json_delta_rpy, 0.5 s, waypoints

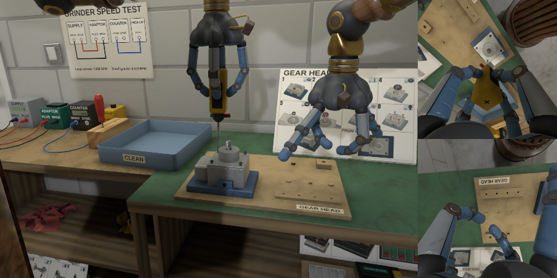R 583 -317 984, 0 0 -100, 64 77 0, 19, tips 0 -19 163, 146 0 157, 0 19 163, -146 0 157. L 565 -37 1117, 0 0 -100, -97 -26 0, 36, tips 0 27 178, 27 0 178, 0 -28 178, -28 0 178. Base. Camera -123 -333 1251, 85 41 -33, 42 -91 -4

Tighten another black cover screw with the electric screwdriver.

{"right": {"position": {"x": -0.4, "y": -0.2, "z": 0.1}, "rotation": {"roll": -0.1, "pitch": 0.0, "yaw": 0.0}, "thumb": {"thumb_x": 0.0, "thumb_y": -0.1, "thumb_z": 0.0}, "index": {"index_x": -0.1, "index_y": 0.0, "index_z": 0.1}, "middle": {"middle_x": 0.0, "middle_y": -0.3, "middle_z": 0.0}, "ring": {"ring_x": 0.1, "ring_y": 0.0, "ring_z": 0.1}}, "left": {"position": {"x": 0.0, "y": -0.5, "z": 8.8}, "rotation": {"roll": 0.1, "pitch": -0.4, "yaw": 6.5}, "grip": 0.11, "thumb": {"thumb_x": -2.0, "thumb_y": -19.1, "thumb_z": -11.1}, "index": {"index_x": -30.2, "index_y": 2.3, "index_z": -18.7}, "middle": {"middle_x": 1.3, "middle_y": 26.9, "middle_z": -14.9}, "ring": {"ring_x": 29.0, "ring_y": -0.5, "ring_z": -16.3}}}
